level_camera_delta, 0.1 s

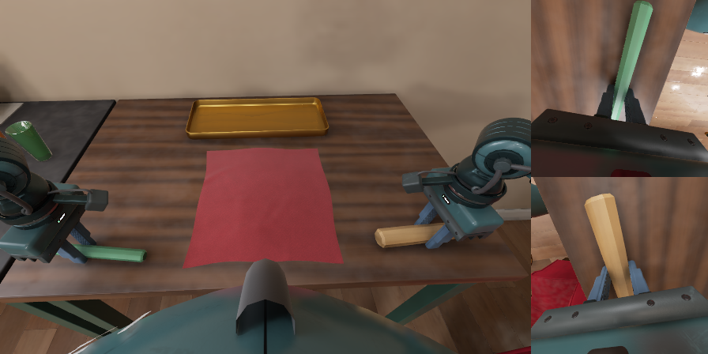R 304 422 239, 0 100 -1, -12 1 99, 31. L -326 423 206, -2 100 -1, -9 -1 -100, 19. Base. Head 0 48. Camera 435, 0 74 67, 100 0 0

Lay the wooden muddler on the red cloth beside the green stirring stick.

R500497500500500500469 L500498500500500500482 B500500500
